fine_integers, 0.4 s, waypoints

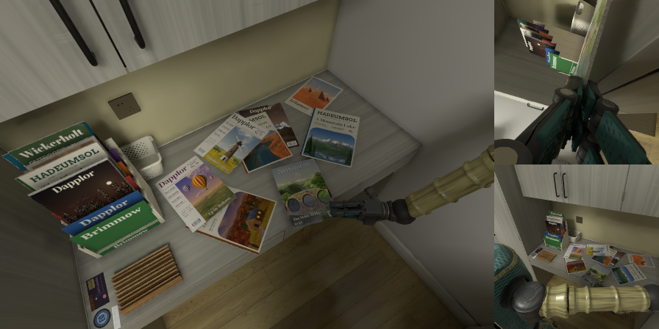R 573 -332 23, 52 86 1, 3 0 -100, 3. Base. Camera 340 66 909, 52 -20 -83, -46 -89 -7
57253,-33244,2267,-15220,4044,-4441,272,0,0,0

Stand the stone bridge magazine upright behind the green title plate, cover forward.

56605,-32017,6514,-14242,4571,-6226,29,-7,0,-2
